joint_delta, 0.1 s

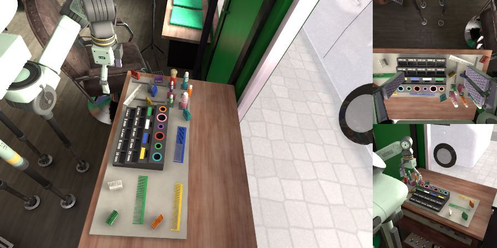R joints -77 112 43 118 44 115 119, 498 46 267, 0 0 -100, 0 100 0, 120. Torso joints 609. Base. Camera 685 -485 798, 12 57 -81, 99 2 16

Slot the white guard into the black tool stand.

R499498499500500501501500 B507479493
